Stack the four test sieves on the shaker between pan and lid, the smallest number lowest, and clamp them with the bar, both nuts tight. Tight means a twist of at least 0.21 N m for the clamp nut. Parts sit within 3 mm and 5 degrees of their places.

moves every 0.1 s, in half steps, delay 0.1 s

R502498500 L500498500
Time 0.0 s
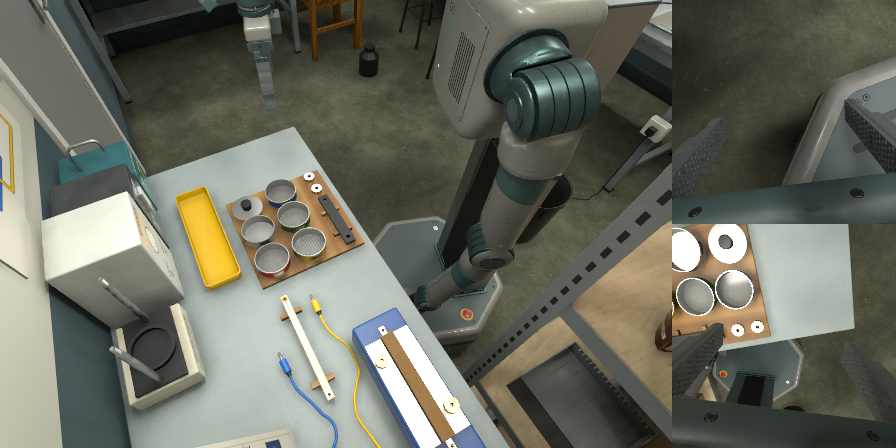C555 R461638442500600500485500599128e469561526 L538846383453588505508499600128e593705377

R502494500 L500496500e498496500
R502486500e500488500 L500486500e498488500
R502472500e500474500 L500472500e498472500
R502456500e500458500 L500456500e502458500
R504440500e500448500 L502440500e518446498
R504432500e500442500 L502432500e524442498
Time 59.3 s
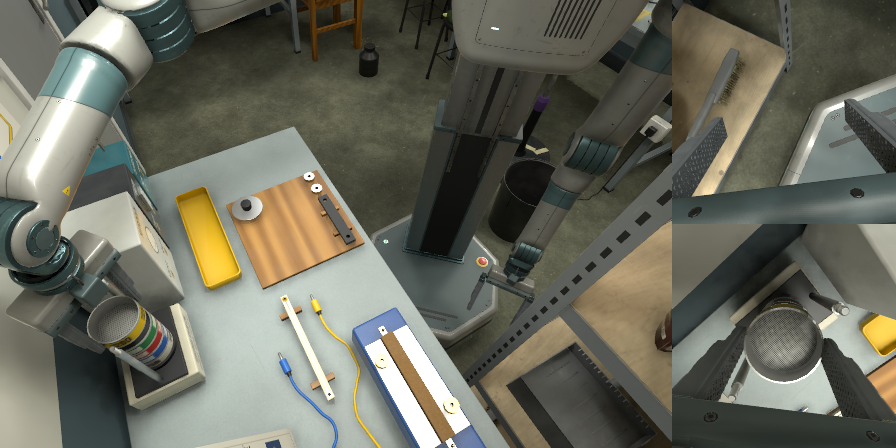C555 R409653310493600502535500594081e436568389 L622806370477588459412499547128e649665417

R502512502
R502506502
hold
hold
hold
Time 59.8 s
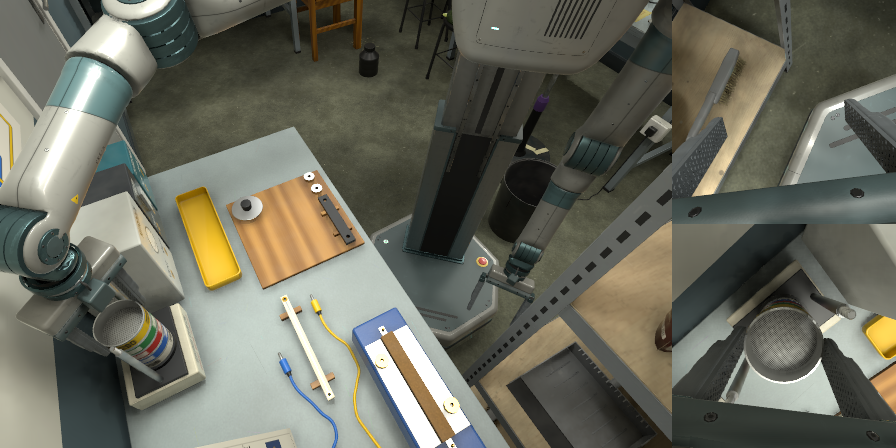C555 R409657310493600502535500594081e436570388 L622806370477588459412499547128e649665417

hold
hold
R504498504
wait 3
R502498502500500500514
hold
hold
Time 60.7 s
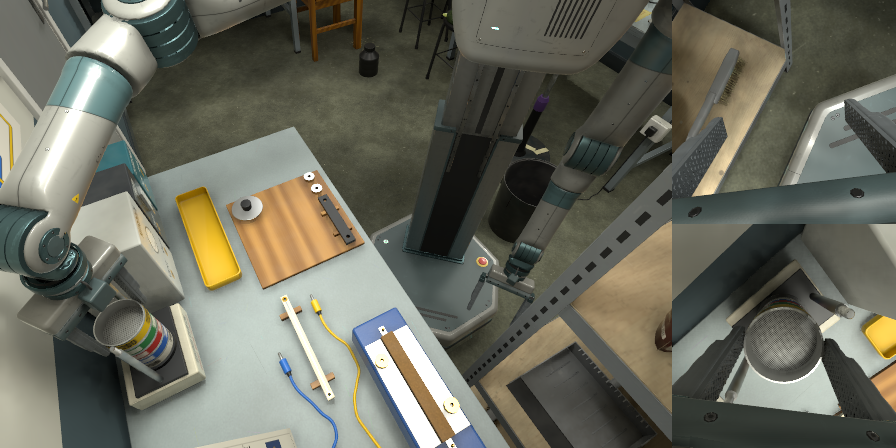C555 R409657310493600502535500594095e436570389 L622806370477588459412499547128e649665417

R504496502
R504492502
R504476502
R502454502
R502426502
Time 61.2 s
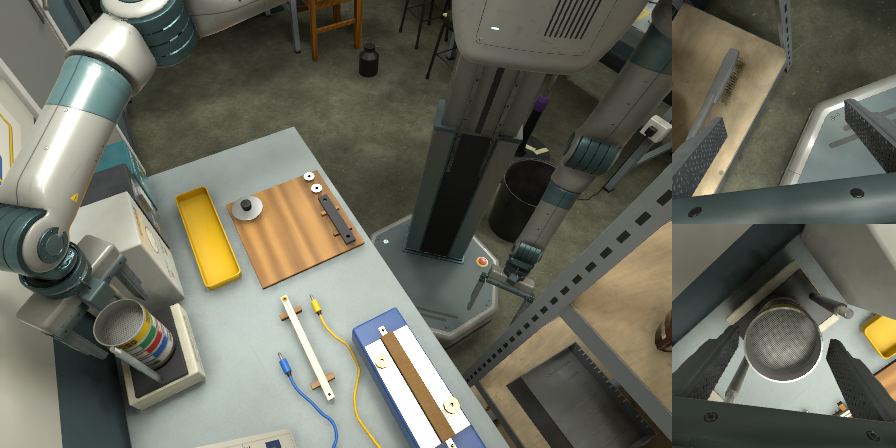C555 R409655310493600502535500594095e436570389 L622806370477588459412499547128e649665417

R506406504
R516414522
R528438544500496500486
R543476574500484500500e459480584
R557508601500472500480e455490604
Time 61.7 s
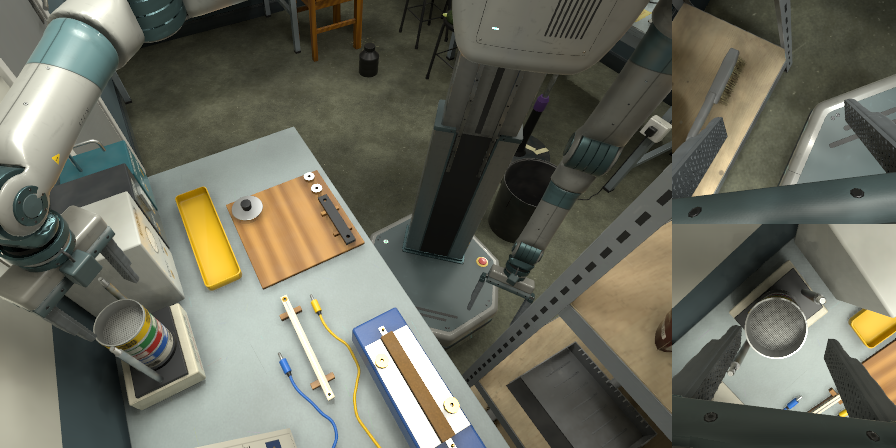C555 R412642313493600502534501594081e433563394 L622806370477588459412499547128e649665417

R567534617500466500500
R573548625502464498491
R575556627502464498500
R571560629502464498489
R565562631502466498500
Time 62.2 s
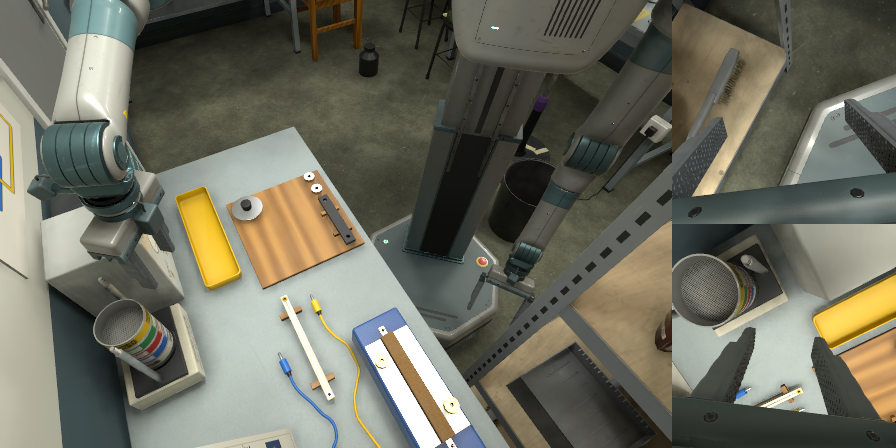C555 R424649334492600500513501599051e426563415 L622806370477588459412499547128e649665417

R559562633502466498500
R551562634500466498500
R545562636500466498500
R537562638500466498500
R531560640502466498500
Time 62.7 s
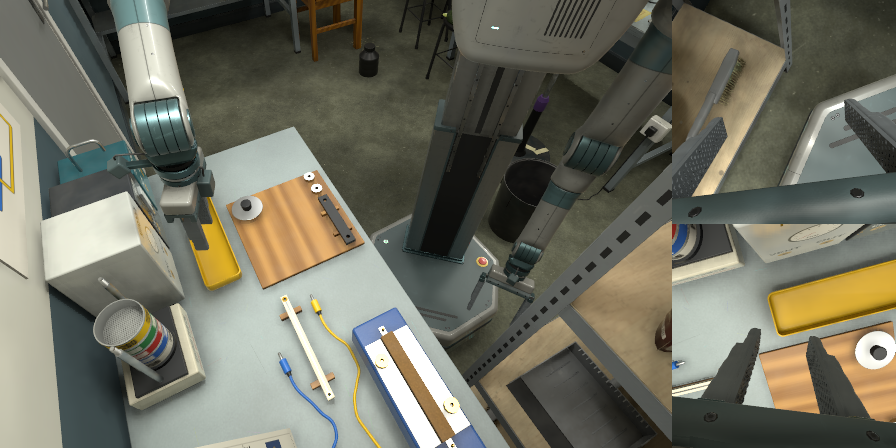C555 R434661359492600499490501600050e423565436 L622806370477588459412499547128e649665417

R523560640502466498500
R517560642500466500500
R513564640500460500500
R511566638500458500500
R509572628500464500500
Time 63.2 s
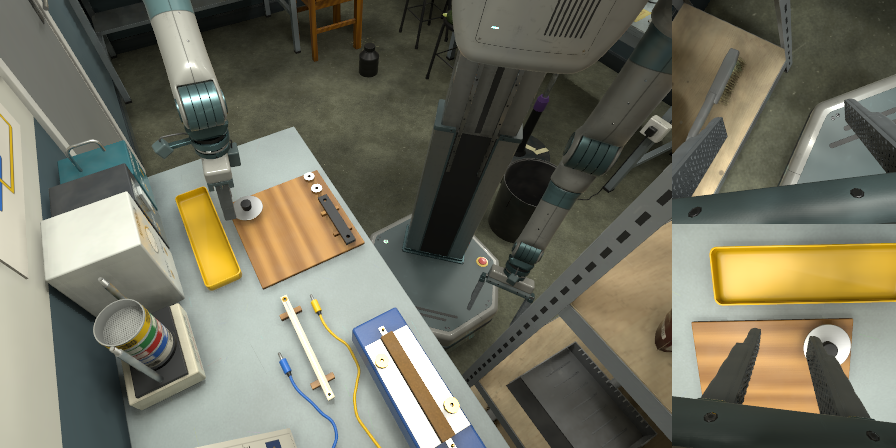C555 R439674386493600497467500594050e424563457 L622806370477588459412499547128e649665417

R509574614500476500500
R507570586
R505558558
R504538532
hold
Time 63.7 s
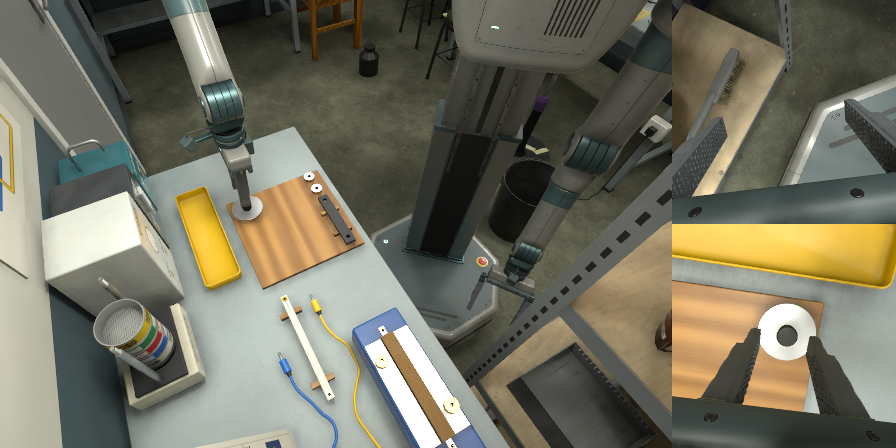C555 R440687404493600496454500589050e426562466 L622806370477588459412499547128e649665417

hold
hold
hold
hold
R502510500
R502522500
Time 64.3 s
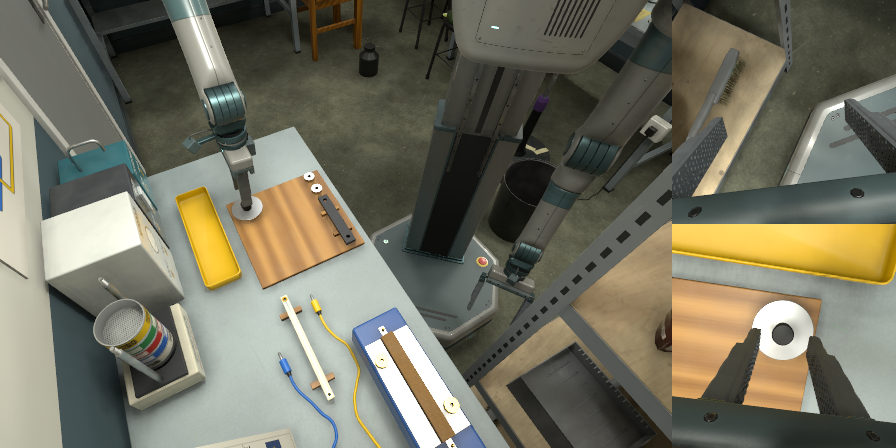C555 R440689405494600496455500589050e426562465 L622806370477588459412499547128e649665417

R502538500
R502548502
R502546502
R502538502500500500500
R502522502
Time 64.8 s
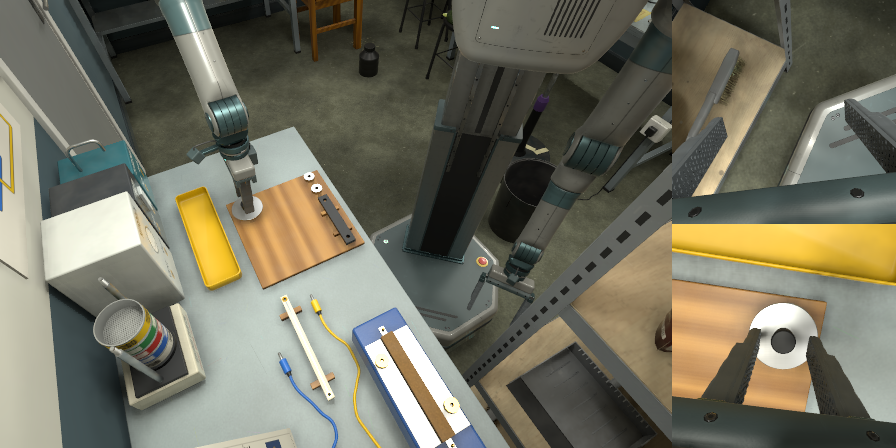C555 R440697405494600496455500589050e425565461 L622806370477588459412499547128e649665417

hold
hold
R502500502500500500465
hold
hold
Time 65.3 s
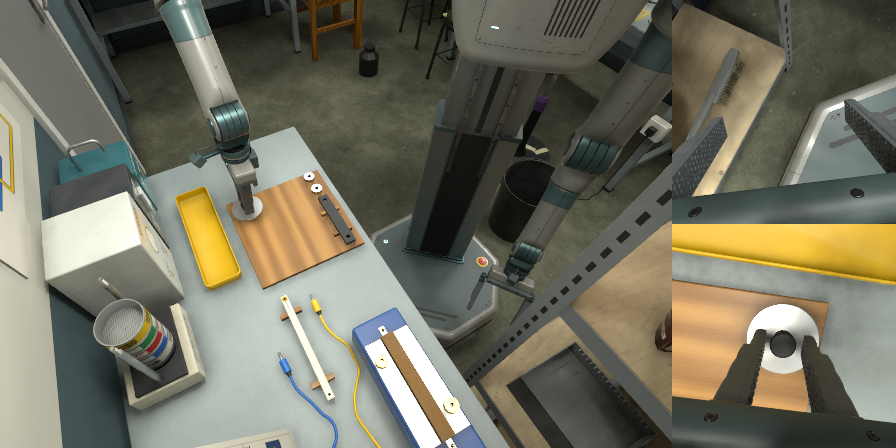C555 R440699405494600497455500589027e425567459 L622806370477588459412499547128e649665417

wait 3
R504478496
R504456488
R510430462
R515414432
R521408404
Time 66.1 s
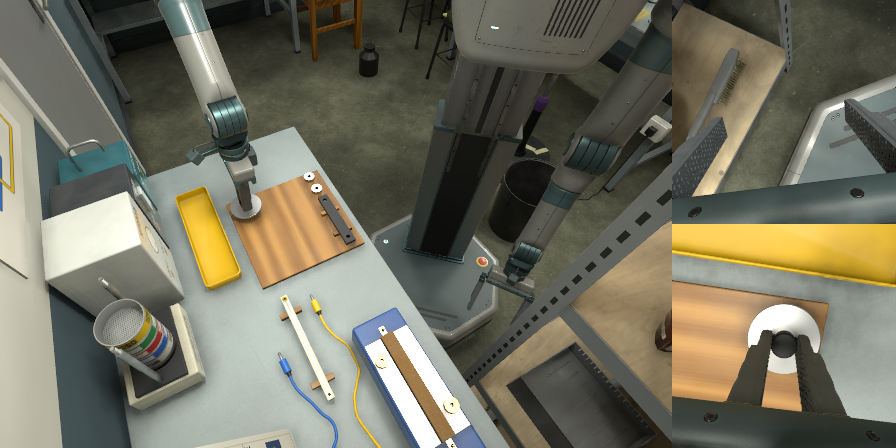C555 R440694403494600497455500589026e425565461 L622806370477588459412499547128e649665417

R523408384
R525414374
R527418368
R523420368
R517420366
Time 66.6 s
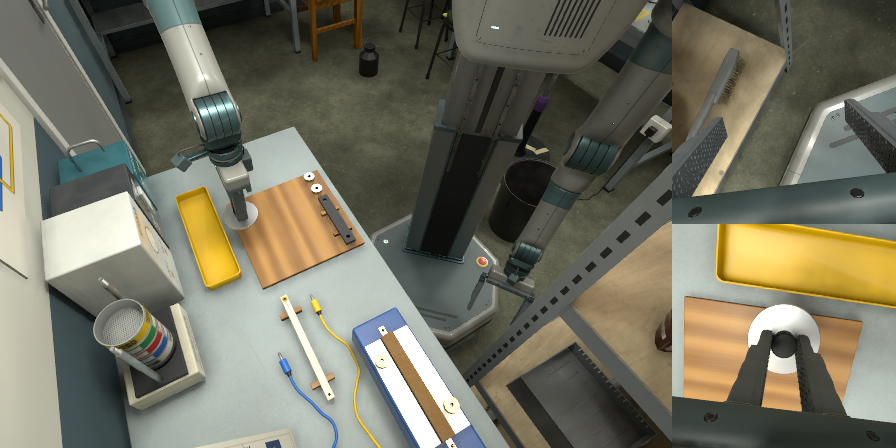C555 R443678382494600497455500589026e424566452 L622806370477588459412499547128e649665417

R507420366e501506400
R495420364500502500500e503500400
R483418366e505492402
R469418370
R457418376
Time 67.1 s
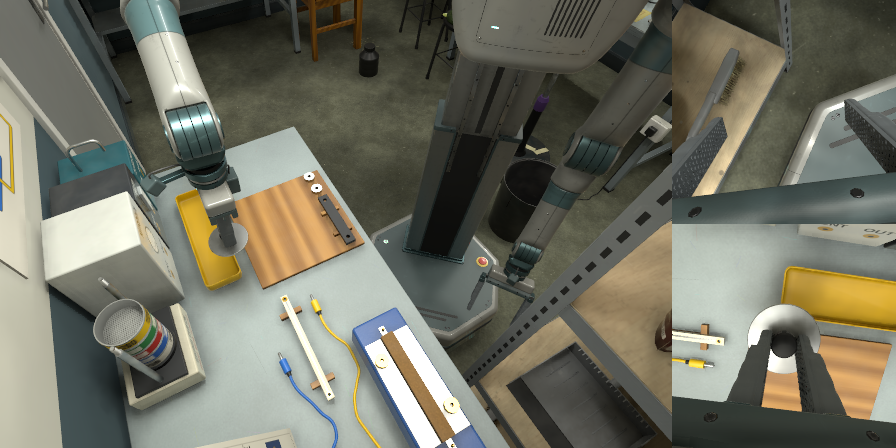C555 R443663356494600497455500589026e423568434 L622806370477588459412499547128e649665417

R445418381
R433420387
R423422391
R415424393
R411426397
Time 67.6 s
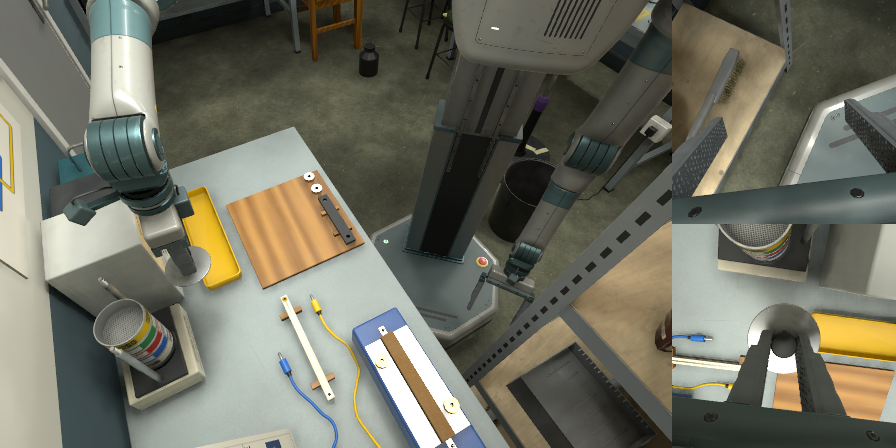C555 R431648333495600497455500589026e425565418 L622806370477588459412499547128e649665418

R411430401e531480404
R415438407e535478404
R429454423
R447472443
R468486468
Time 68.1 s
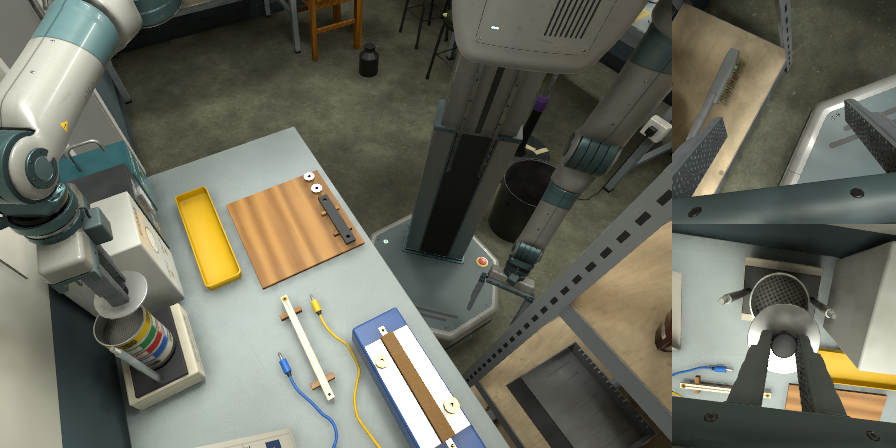C555 R414636314495600498455500589026e430562400 L622806370477588459412499547128e649665417

R484494486
hold
hold
hold
hold
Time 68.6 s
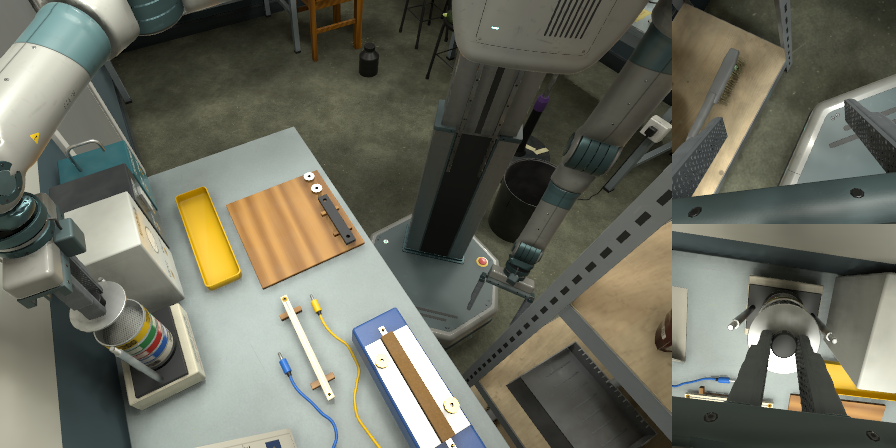C555 R409635310494600497455500589026e432561395 L622806370477588459412499547128e649665417

R502514502
R502534502
R502556502
R502568500
R504564500
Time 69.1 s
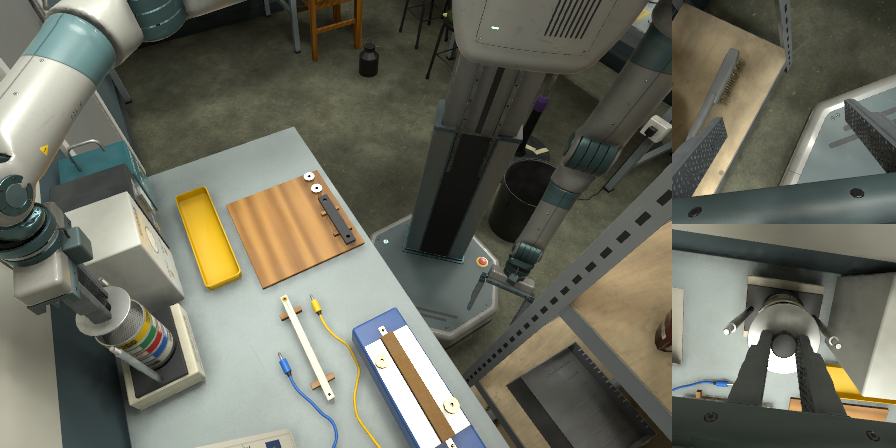C555 R409641310494600497455500590026e433563394 L622806370477588459412499547128e649665417

R504552502
R504536502
R502526502
R502514502
hold
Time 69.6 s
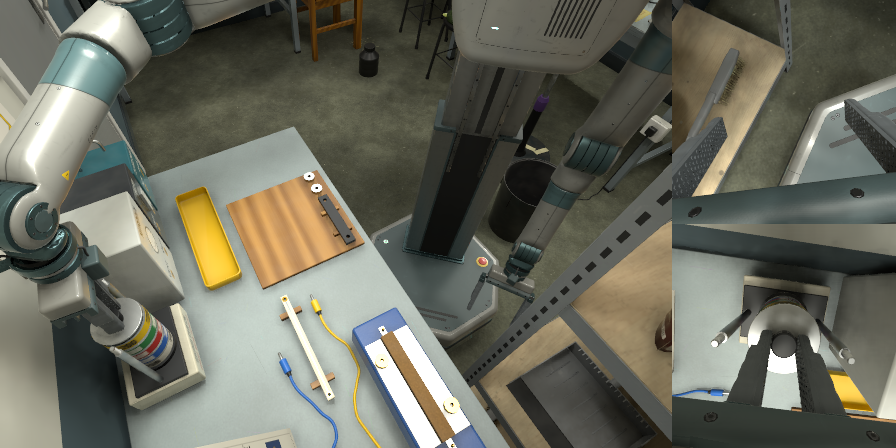C555 R409650310494600497455500589026e434568393 L622806370477588459412499547128e649665417

hold
hold
hold
R504498502500498500524
hold
hold
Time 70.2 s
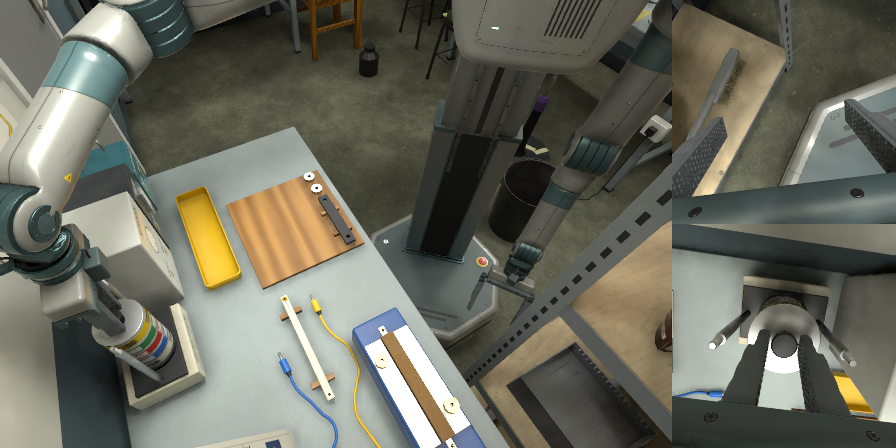C555 R409651310494600497455500589046e434569393 L622806370477588459412499547128e649665417

hold
R502486502
R502466502
R506444506
R512432512
R530440530500508500500
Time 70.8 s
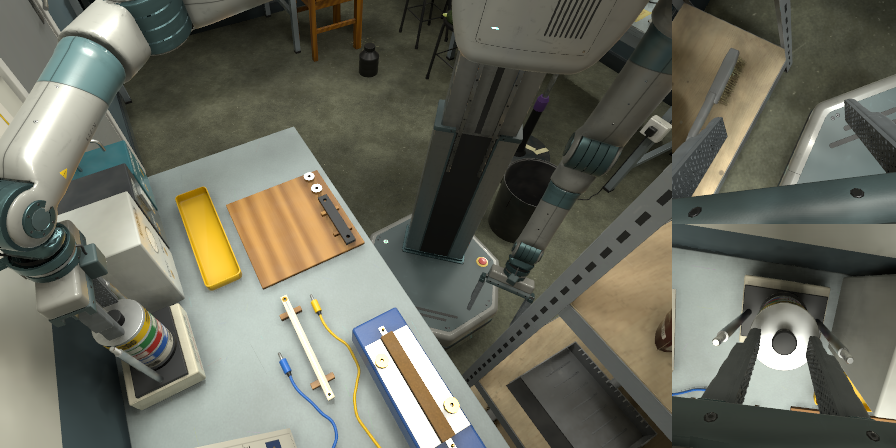C555 R409648310494600497455500589050e433567394 L622806370477588459412499547128e649665417

R554464553500520500500
R575494577500536498500
R591518593500550498500
R601534603500558496492
R605544607500560496500e475508580
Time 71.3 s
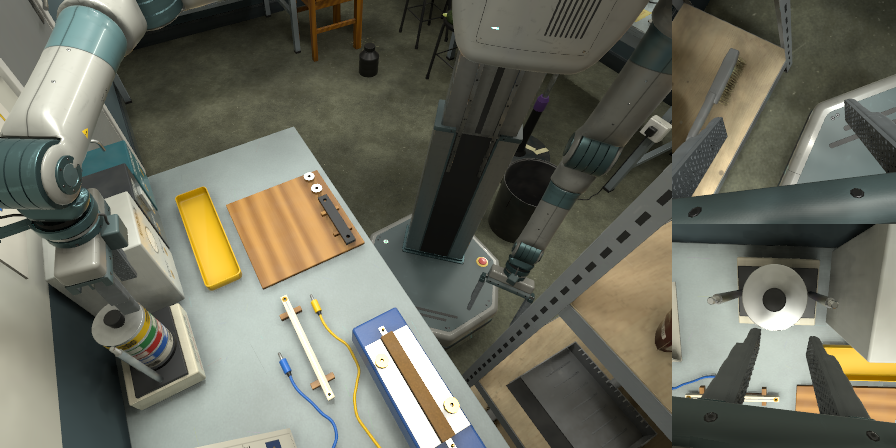C555 R419642319494600497468500595050e429564405 L622806370477588459412499547128e649665417

R607550609500558496500e479506574
R609552609502556496500
R609554609502554494500
R609554607502554494500
R607554607500554494500
